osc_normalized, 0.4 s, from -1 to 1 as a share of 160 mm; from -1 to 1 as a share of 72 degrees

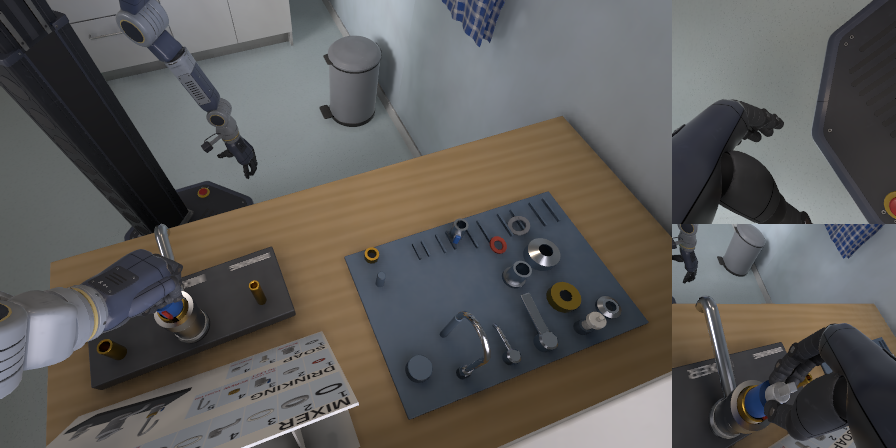R 459 -334 985, -1 5 -100, 6 100 5, 13, tips 16 31 124, 24 60 125, 6 59 124, -10 43 56, -22 42 51. L 82 239 436, -49 0 -87, -87 0 49, 96, tips 15 12 123, 21 -106 124, 4 -106 125, -13 -107 122, -28 -104 102. Base. Camera 766 -398 1505, -21 46 -86, 91 41 0

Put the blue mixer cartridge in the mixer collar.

[-0.004, -0.001, -0.135, 0.000, 0.000, 0.000, 1.00, 0.000, 0.000, 0.000, 0.000, 0.000, 0.000, 0.000, 0.000, 0.000, 0.000, 0.000, 0.000, 0.000, 0.000, 0.000, 0.000, 0.000, 0.000, 0.000, 0.000, 0.000, -1.00, 0.000, 0.000, 0.000, 0.000, 0.000, 0.000, 0.000, 0.000, 0.000, 0.000, 0.000, 0.000, 0.000, 0.000, 0.000, 0.000, 0.000, 0.000]
